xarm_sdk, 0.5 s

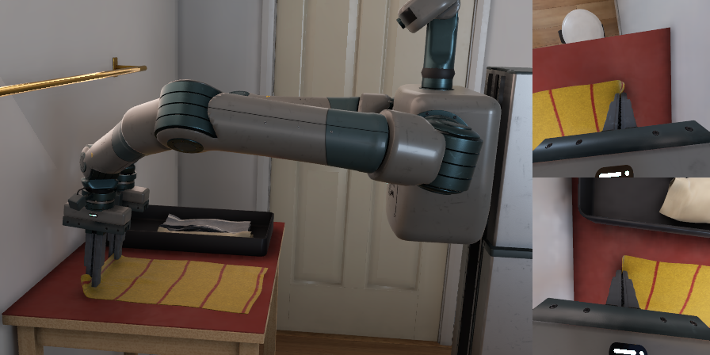R 758 -42 28, 10 0 -100, -100 0 -10, 2. L 751 113 25, 10 0 -99, 99 0 10, 2. Base. Camera 276 1257 539, 10 -97 -23, -99 -11 3
right.set_servo_cartesian([758.0, -41.6, 28.0, -174.4, 0.0, -90.0])
right.set_gripper_position(13)
left.set_servo_cartesian([751.0, 112.6, 25.2, 174.2, -0.1, 90.0])
left.set_gripper_position(16)
base.move(0.0, 0.0, 0.0)

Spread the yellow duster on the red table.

right.set_servo_cartesian([765.6, -42.1, 18.9, -174.2, -0.1, -90.0])
right.set_gripper_position(3)
left.set_servo_cartesian([755.3, 113.0, 18.6, 173.9, -0.1, 90.0])
left.set_gripper_position(28)
base.move(0.0, 0.1, 0.0)
